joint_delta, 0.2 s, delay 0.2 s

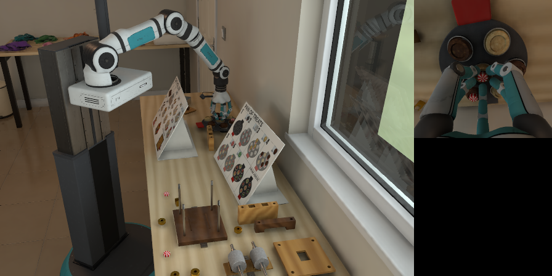R joints -62 67 73 0 40 -5, 355 562 906, 0 0 -100, 39 92 0, 29, tips 0 -23 147, 22 -7 147, 13 18 146, -13 18 147, -21 -8 147. Torso joints 872. Base. Camera 1132 -1223 1773, -39 80 -46, 90 43 0

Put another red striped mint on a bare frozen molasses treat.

R505468532500500495505t500497500i502499500m502503500r498503500l497500500 B500500500
